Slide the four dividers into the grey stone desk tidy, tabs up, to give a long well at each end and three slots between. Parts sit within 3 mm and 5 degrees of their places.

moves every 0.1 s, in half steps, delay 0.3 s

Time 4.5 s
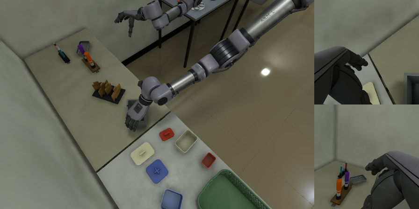C562 R448653462446583484434470569096t515488623i526605624m505606625r484606622l460602603e552632505 L471692335500600500575500566096t515512623i526395624m505394625r484394622l460398603e565619372

hold
B497500505
B490499518
B480497536
B471494553
B466493563
B463493568
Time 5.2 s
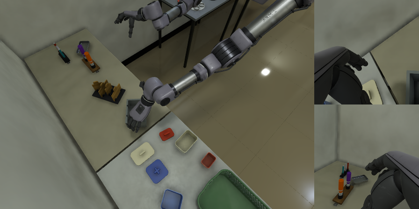C562 R448652459446582482432470567096t515488623i526605624m505606625r484606622l460602603e552632505 L475692333500600500573500569096t515512623i526395624m505394625r484394622l460398603e567619372

B463493567
B466494561
B473495550
B482497534
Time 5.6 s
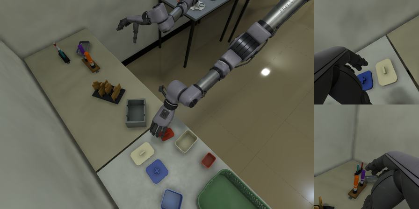C562 R455653445451583473421470554096t515488623i526605624m505606625r484606622l460602603e548633508 L505692326500600500559500581096t515512623i526395624m505394625r484394622l460398603e587619380

B492498516
hold
hold
hold
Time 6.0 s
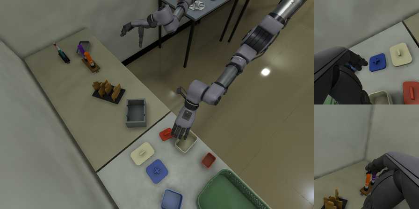C562 R462653436454583467415470543096t515488623i526605624m505606625r484606622l460602603e545633511 L526693325500600500548500588096t515512623i526395624m505394625r484394622l460398603e602619390

hold
hold
hold
Rm500499500
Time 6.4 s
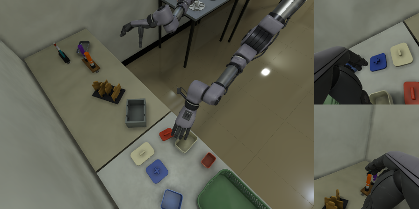C562 R461653436455583466415470543096t515488623i526605624m505606625r484606622l460602603e545632511 L526692324500600500548500588096t515512623i526395624m505394625r484394622l460398603e602619391

Rm500488501r501494501l500499500
Rm500457488r503467498l504482506
Rm500443464r505439474l510452499
Ri500499500m500459455r504447453l512440473
Rm500483467r501474452l507461454
Rr500495472l502487461
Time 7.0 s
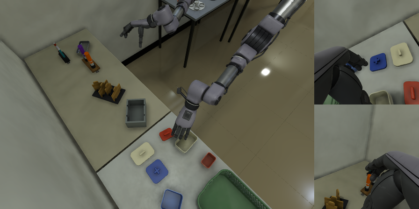C562 R461653436455583466415470543086t515488623i526605624m505573619r486581622l463589608e545632511 L526692324500600500548500588096t515512623i526395624m505394625r484394622l460398603e603619391

Ri500501500m500498493
Rr500499496l500500494
R497502499502498499500t500503501i499492501r500500498 L499498498
R494506495503496497500t500506501i499488501 L500492492498500501500
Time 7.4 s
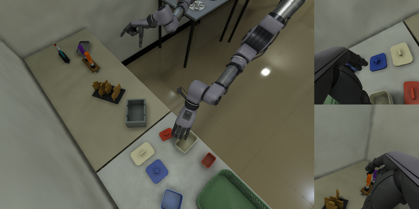C562 R461653436455583466415470543072t515488623i526604624m505544578r489540569l473538563e545632511 L526692324500600500548500588096t515512623i526395624m505394625r484394622l460398603e603619391

R488512489507494496500t500509501i499489500 L499484482496498501500
R482520483512488492500t500510501i499491500 L499474469492498502500
R476528478517484488500t500510500i499491500 L498464459490498503500
R471532473521480487500t500510500i499490500 L498454453491498505500
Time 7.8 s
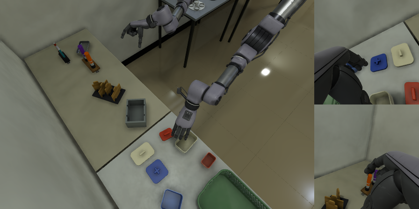C562 R461653435456584467413471541062t515493624i525595626m505543574r489540566l473538559e544632511 L526691323500600499548501588096t515512623i526395624m505394625r484394622l460398603e603618391

R468532472523478487500t500511500i499490500 L499448448489496505500
R464530471522476485500t500511500i500495500 L501446448487496504500
R463526474521474485500t500505500i500499500 L500448452489498504500
R461524474523474487500t500502500i500495500m500500499r500500499 L499444450489498504500
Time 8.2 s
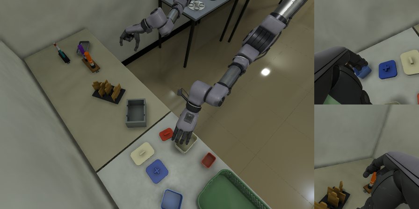C562 R456660430467591474407474526043t515506625i524583626m505543574r489540566l473538559e538633507 L525683314497600493546508588096t515512623i526395624m505394625r484394622l460398603e603617388

R463520474521474487500t500497500i500499500m500501500r500499500 L502444451489496505500
R461518476519474488500t500501500i500498500m500501500r500500501 L502444451487496506500
R457514478519472488500t500504500m500500501r500500501 L502444453487496504500
R456510480519470486500 L501442456489498504500
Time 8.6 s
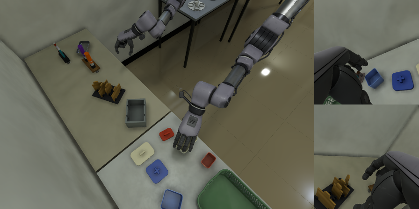C562 R449666425480597484402481505033t515513625i523577626m505543574r489540566l473538559e527633502 L525672304494599484544517588096t515512623i526395624m505394625r484394622l460398603e603615384

R454504481517470486500i500496500m500499500r500500499 L503440455489498505500
R452500481515470489500i500499500 L503440457489496505500
R452496481514470490500i500501500 L505440461487496504500
R451490484512468490500 L505438461487498504500
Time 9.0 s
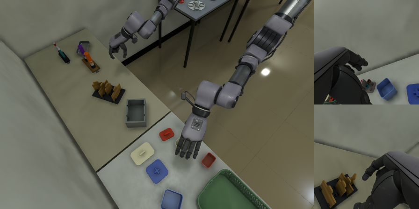C562 R441669422491599494402490485030t515515625i523577626m505544575r489540566l473538559e517631496 L526661295492597476541525588096t515512623i526395624m505394625r484394622l460398603e603613381

R449484484510466491500r500500501 L507440460489498504500
R447478485508466491500 L507438460489496505500
R445472486506466492500 L505436463489496505500
R444464488505466494500 L506436467489496505500
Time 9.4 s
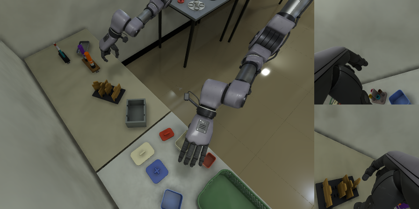C562 R431668418499600503407501463029t515516625i523576626m505543574r489540566l473538559e506626490 L526649286489594468538534586096t515512623i526395624m505394625r484394622l460398603e603610377

R443458491501464496500 L508434466487498504500
R443454491497464497500 L509436468487498504500
R441446493496464499500 L510434470487496504500
R443440492492464502500 L510432470489496505500
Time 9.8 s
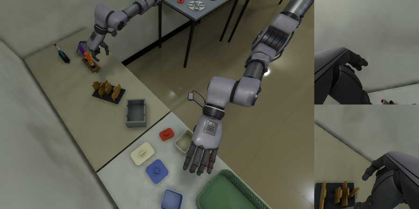C562 R419661415504600509421508439029t515516625i523576626m505543574r489540566l473538559e495619485 L528633277486590459534543583096t515512623i526395624m505394625r484394622l460398603e604607373

R450440494489468504500 L508440472489498505500
R455442497489472504500 L509444476490498503500
R466454500491480505500 L507456483492498502500
R477468501493486504500 L505472488494498502500
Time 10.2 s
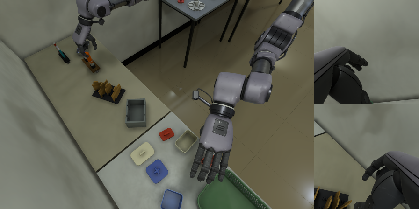C562 R407650413502600505440506420029t515516625i523576626m505543574r489540566l473538559e485609481 L530620270484586451531551580096t515512623i526395624m505394625r484394622l460398603e604605370

R490484501 L505486494
R496494499498498501500
hold
hold
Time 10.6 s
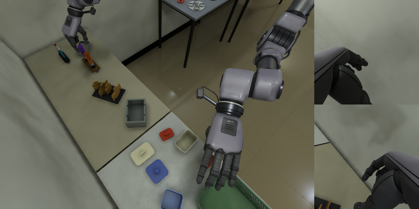C562 R401642413500600500450499413029t515516625i523576626m505543574r489540566l473538559e479602480 L531612267483583447529556578096t515512623i526395624m505394625r484394622l460398603e604602368

hold
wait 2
R500504500 L500504500
R500510500e500510500 L500512500e500512500
R500520500e500522500 L500520500e500524500
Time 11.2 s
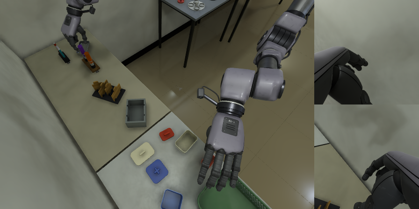C562 R400641413499600499451499413029t515516625i523576626m505543574r489540566l473538559e478601480 L531611267483583446529556578096t515512623i526395624m505394625r484394622l460398603e604602368

R500530500e498530501 L500530500e500532500
R500536500e500536500 L500534500e500538500
R500544500e500542500 L500544500e501544502
R501552502e502546499 L500552500e501546502
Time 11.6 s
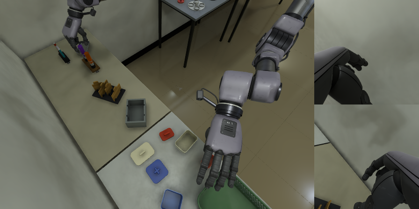C562 R400644413499600499451499413029t515516625i523576626m505543574r489540566l473538559e478604480 L531614267484583447529556578096t515512623i526395624m505394625r484394622l460398603e605605368

R500552500e501546497 L500554500e501546502
R500550500e501544497 L500550500e501546502
R500546500e500544500 L500546500e501546502
R500542500e500542500 L500542500e500544500
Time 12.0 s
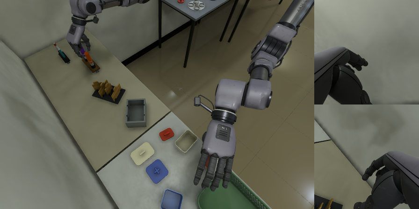C562 R400654413499600499451499413029t515516625i523576626m505543574r489540566l473538559e479612479 L531624267484583446529556578096t515512623i526395624m505394625r484394622l460398603e605613368

R500542500e500544500 L500542500e500544500
R500544500e500544500 L500544500e500544500
R500542500e500542500 L500542500e500544500
R500542500e499542498 L500544500e500544500
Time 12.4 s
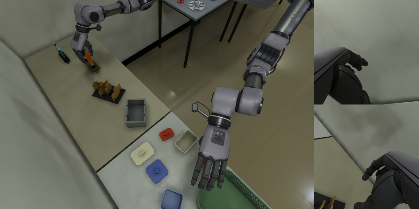C562 R400664413499600499451499413029t515516625i523576626m505543574r489540566l473538559e479622479 L531634267483583446529556578096t515512623i526395624m505394625r484394622l460398603e605622368

R500540500e500542500 L500540500e500542500
R500540500e500542500 L500540500e500542500
R500542500e500542500 L500542500e500542500
R500542500e499542498 L500542500e500542500
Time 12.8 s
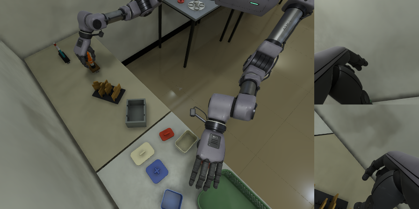C562 R400673413499600499451499413029t515516625i523576626m505543574r489540566l473538559e479631479 L531643267483583446529556578096t515512623i526395624m505394625r484394622l460398603e605632368

R500542500e500542500 L500542500e500544500
R500542500e500544500 L500542500e500544500
R500544500e500544500 L500544500e500544500
R500544500e499544498 L500544500e500544500
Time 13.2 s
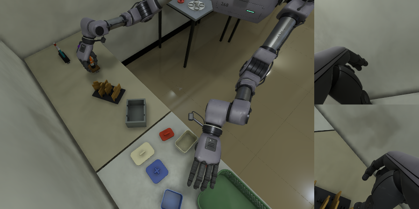C562 R400682413499600499451499413029t515516625i523576626m505543574r489540566l473538559e479640479 L531652267483583446529556578096t515512623i526395624m505394625r484394622l460398603e605640368

R500544500e500544500 L500544500e500544500
R500542500e500544500 L500542500e500544500
R500544500e500544500 L500544500e500544500
R500542500e500542500 L500542500e500544500
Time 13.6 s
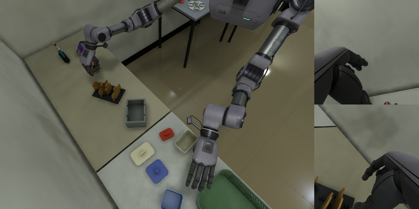C562 R400691413499600499451499413029t515516625i523576626m505543574r489540566l473538559e479649479 L531661267483583446529556578096t515512623i526395624m505394625r484394622l460398603e605650368

R500544500e500544500 L500544500e500544500
R500544500e500544500 L500544500e500544500
R500544500e500544500 L500544500e500544500
R500542500e500542500 L500540500e500544500
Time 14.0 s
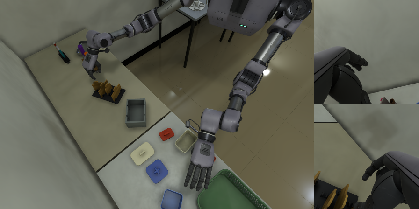C562 R400700413499600499451499413029t515516625i523576626m505543574r489540566l473538559e479658479 L531670267483583446529556578096t515512623i526395624m505394625r484394622l460398603e605659368

R500536500e498540501 L500536500e500542500
R500528500e497536503 L498528501e499538498
R500518500e498524501 L498518501e499526498
L500508500
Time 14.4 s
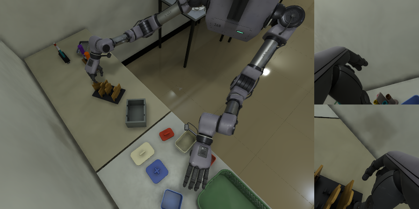C562 R400709413499600499451499413029t515516625i523576626m505543574r489540566l473538559e479667479 L531679267483583446529556578096t515512623i526395624m505394625r484394622l460398603e605668368

hold
R500502500
R500504500
L500502500
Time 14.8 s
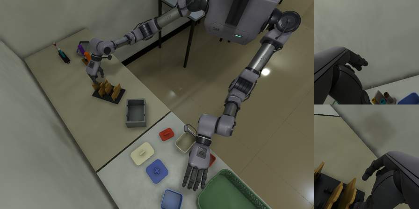C562 R400712413499600499451498413029t515516625i523576626m505543574r489540566l473538559e478673480 L531682267483583446529556578096t515512623i526395624m505394625r484394622l460398603e604673368

hold
R500512500
R499530498
R499540498
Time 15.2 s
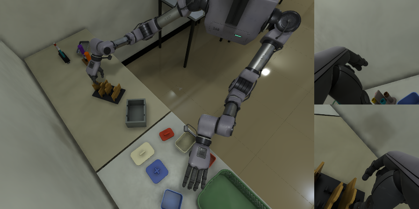C562 R400712413499600499451499413029t515516625i523576626m505543574r489540566l473538559e478672480 L531682267484583446529556578096t515512623i526395624m505394625r484394622l460398603e604673368

R501538497t500501500
R500534500500498500500t500504500i500496500
R500532500t500505500i500495500
R500522500t500505500i500495500
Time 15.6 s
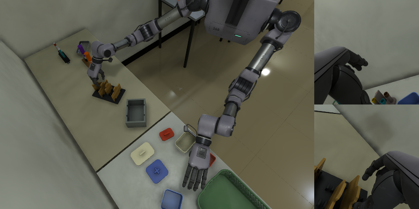C562 R400718413500600499451499413029t515516625i523576626m505543574r489540566l473538559e479674478 L531682267484583446529556578096t515512623i526395624m505394625r484394622l460398603e604673368

Rt500505500i500495500
R500502500t500505500i500495500
Rt500505500i500495500
Rt500502499i500498499
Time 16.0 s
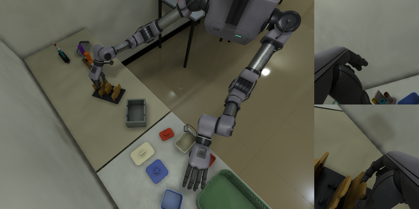C562 R400723412500600499452499412021t515521625i523571626m505543574r489540566l473538559e480675476 L531682267484583446529556578096t515512623i526395624m505394625r484394622l460398603e604673368

Rt500506498i499494498m500500498r500500498l500500499
Rt501511497i499490497m500500497r500500497l500500497
R500490500t501512497i499489497m500500497r500500497
R500472500m500500497r500500497l500500498
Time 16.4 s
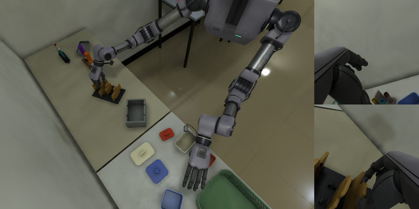C562 R400723412500600499452499412018t515523625i522569626m505543574r489540566l473538559e480675476 L531682267483583446529556578096t515512623i526395624m505394625r484394622l460398603e604673368

R498446501t502510498m500500497r500500497l500500498
R498424501m500500497r500500497l500500498
R501406497500502500500m500500497r500500497l500500498
R508402493500504500500
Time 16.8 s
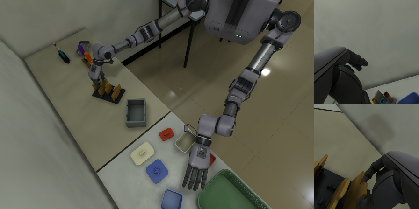C562 R400720412499600499452498412016t514525624i522568625m505543570r489540562l473538556e480675477 L531682267483583446529556578096t515512623i526395624m505394625r484394622l460398603e604673368

R523414478500512500500m500500497r500501497l500501498
R543436462500524500500
R561464446499532498500
R567488439499536498500m500501498r500501499l500501498
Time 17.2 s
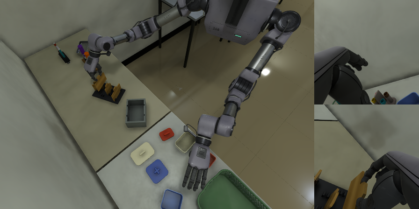C562 R401701412499600499450498413016t515525624i522568625m505543567r489540559l473538554e477670481 L531682267483583446529556578096t515512623i526395624m505394625r484394622l460398603e604673368

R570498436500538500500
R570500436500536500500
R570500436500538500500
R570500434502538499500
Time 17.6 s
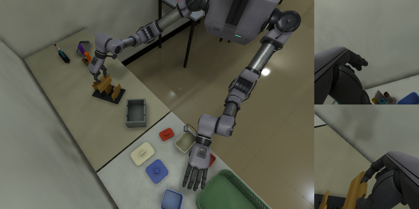C562 R414694400499600499431498427017t515525624i522568625m505544564r488542557l472539552e481676476 L531682267484583446529556578096t515512623i526395624m505394625r484394622l460398603e604673368

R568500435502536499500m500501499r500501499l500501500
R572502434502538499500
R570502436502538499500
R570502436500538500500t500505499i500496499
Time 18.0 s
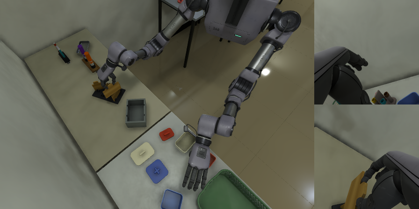C562 R428694388499600499414498449017t515525624i522568625m505544563r488542556l472540551e493686458 L531682267484583446529556578096t515512623i526395624m505394625r484394622l460398603e604673368

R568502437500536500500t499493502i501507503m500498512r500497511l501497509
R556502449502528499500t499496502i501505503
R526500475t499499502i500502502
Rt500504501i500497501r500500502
